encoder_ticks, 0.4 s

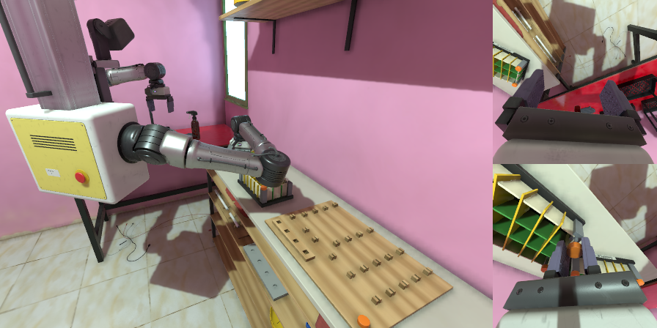R joints 39 71 -33 120 81 -104 40, 411 -401 124, 0 -1 -100, -1 100 -1, 24. L joints 113 19 -87 99 113 -97 82, 450 13 337, 0 0 -100, 0 100 0, 94. Torso joints 218. Base. Camera -544 -677 557, 88 23 -41, 25 -97 -1
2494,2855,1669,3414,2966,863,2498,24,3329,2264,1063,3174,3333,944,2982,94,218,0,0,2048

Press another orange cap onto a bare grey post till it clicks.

2481,2839,1654,3405,2938,882,2496,0,3329,2264,1064,3174,3333,944,2981,94,218,0,0,2048
